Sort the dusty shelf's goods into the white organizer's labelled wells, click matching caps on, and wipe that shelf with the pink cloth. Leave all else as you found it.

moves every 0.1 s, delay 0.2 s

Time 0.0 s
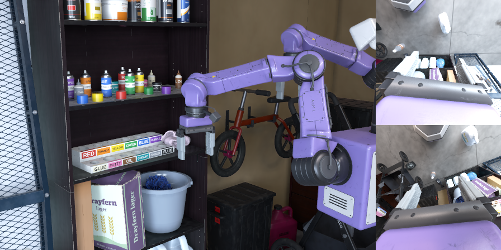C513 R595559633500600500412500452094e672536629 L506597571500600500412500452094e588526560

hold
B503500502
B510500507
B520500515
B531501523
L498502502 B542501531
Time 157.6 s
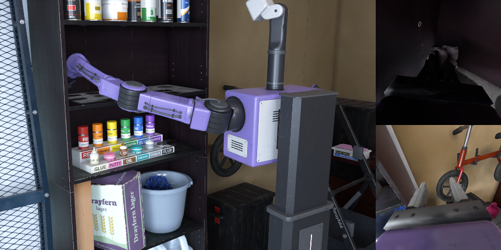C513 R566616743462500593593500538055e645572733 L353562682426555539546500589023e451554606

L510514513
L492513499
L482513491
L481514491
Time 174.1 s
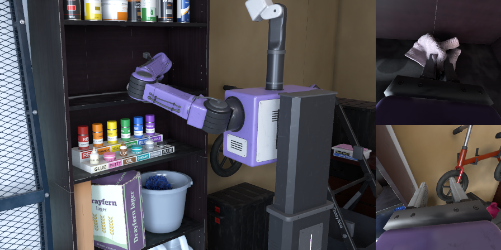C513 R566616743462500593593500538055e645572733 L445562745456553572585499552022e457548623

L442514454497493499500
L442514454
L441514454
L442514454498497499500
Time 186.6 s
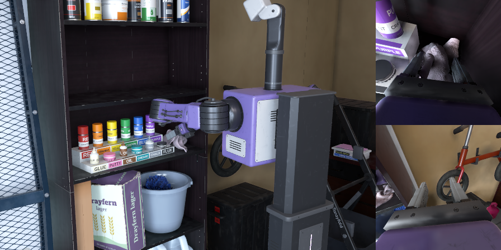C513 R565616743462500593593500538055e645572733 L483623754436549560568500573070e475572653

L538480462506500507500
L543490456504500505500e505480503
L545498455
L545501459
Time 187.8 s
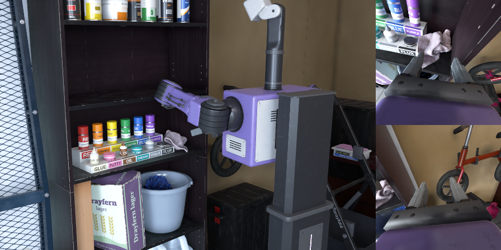C513 R565616743462500593593500538055e645572733 L512614727432537564569500573070e481558657

hold
hold
hold
hold
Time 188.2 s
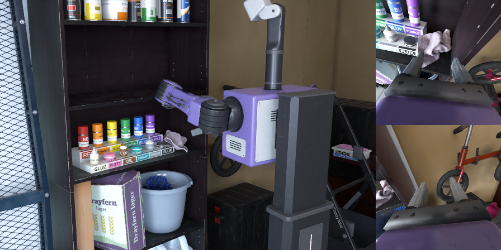C513 R565616743462500593593500538055e645572733 L512614727432537564569500573070e481558657

hold
hold
hold
hold
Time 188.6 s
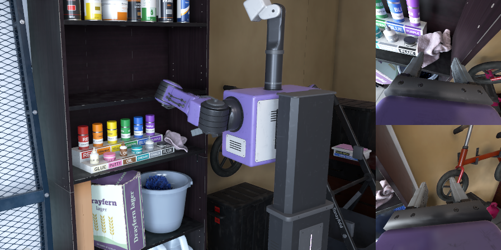C513 R565616743462500593593500538055e645572733 L512614727432537564569500573070e481558657

hold
hold
hold
hold
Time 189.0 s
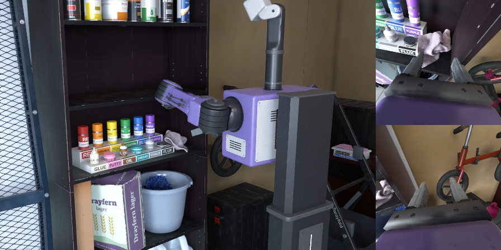C513 R565616743462500593593500538055e645572733 L512614727432537564569500573070e481558657

done
